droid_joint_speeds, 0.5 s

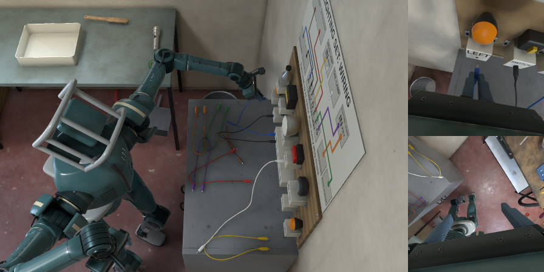R joints 160 49 -118 101 -42 110 -131, 323 -252 1339, 0 0 -100, 0 -100 0, 110. L joints 101 105 -106 88 80 -50 13, 378 693 1015, 52 26 -81, 45 -89 0, 10. Torso joints 453. Base. Camera 671 -365 2421, -26 46 -85, 88 47 -1

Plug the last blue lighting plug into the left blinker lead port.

[0.00, 0.00, 0.00, 0.00, 0.00, 0.00, 0.00, 0.00, 0.00, -0.06, -0.01, -0.11, 0.06, 0.02, -0.07, 1.00, 0.000, 0.000, 0.000, 0.000]
